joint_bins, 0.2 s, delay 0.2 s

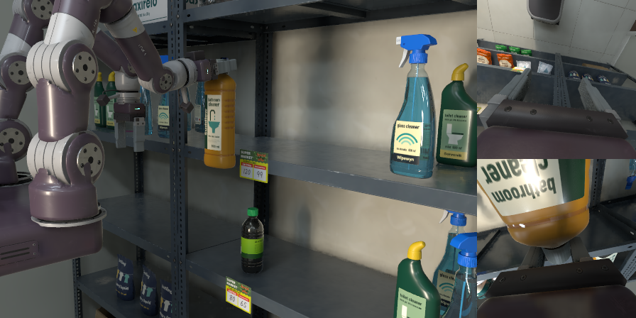R joints -23 1 8 125 22 -56 -16, 539 -63 629, 98 8 16, -8 100 0, 46. L joints 0 12 -2 116 0 55 0, 395 189 404, 0 0 -100, 0 100 0, 94. Torso joints 909. Camera -260 -1004 578, 66 73 -16, 74 -67 1

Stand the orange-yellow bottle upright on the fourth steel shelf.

129 143 121 103 131 145 120 98 128 128 128 128 128 128 128 255 128
